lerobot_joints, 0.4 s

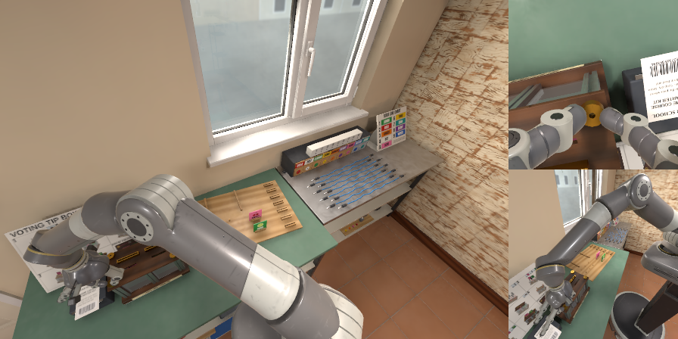R joints -53 56 23 74 -40 64 -30, 324 619 189, -1 1 -100, -5 100 1, 12, tips 0 -19 176, 30 125 157, 0 17 178, -30 125 157. Torso joints 872. Base. Camera 19 144 964, 71 -11 -70, -15 -99 0
{"j1.pos": -53.0, "j2.pos": 56.2, "j3.pos": 23.0, "j4.pos": 73.6, "j5.pos": -40.0, "j6.pos": 63.7, "j7.pos": -30.3, "grip.pos": 8, "thumb_x.pos": 0.0, "thumb_y.pos": -18.9, "thumb_z.pos": 176.0, "index_x.pos": 30.3, "index_y.pos": 124.7, "index_z.pos": 157.0, "middle_x.pos": 0.0, "middle_y.pos": 16.6, "middle_z.pos": 178.0, "ring_x.pos": -30.3, "ring_y.pos": 124.7, "ring_z.pos": 156.9, "t1.pos": 871.5, "forward.pos": 0.0, "left.pos": 0.0, "turn_left.pos": 0.0}

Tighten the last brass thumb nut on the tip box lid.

{"j1.pos": -58.7, "j2.pos": 55.0, "j3.pos": 13.2, "j4.pos": 73.8, "j5.pos": -29.9, "j6.pos": 61.4, "j7.pos": 14.9, "grip.pos": 8, "thumb_x.pos": 0.0, "thumb_y.pos": -18.3, "thumb_z.pos": 176.0, "index_x.pos": 30.3, "index_y.pos": 124.7, "index_z.pos": 157.3, "middle_x.pos": 0.0, "middle_y.pos": 16.8, "middle_z.pos": 178.3, "ring_x.pos": -30.3, "ring_y.pos": 125.0, "ring_z.pos": 157.3, "t1.pos": 871.2, "forward.pos": 0.1, "left.pos": 0.1, "turn_left.pos": 0.0}
